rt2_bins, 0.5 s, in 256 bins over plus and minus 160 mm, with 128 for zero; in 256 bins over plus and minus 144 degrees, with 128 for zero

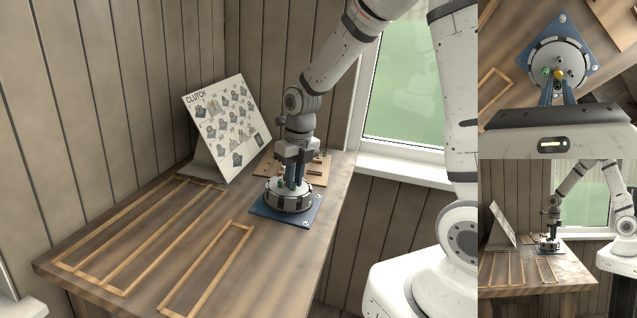R 153 -407 89, 0 -1 -100, -99 -17 0, 18. Base. Camera 540 220 507, -31 -84 -44, -94 34 1

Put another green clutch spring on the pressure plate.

0 126 125 148 128 128 128 202 128 128 128
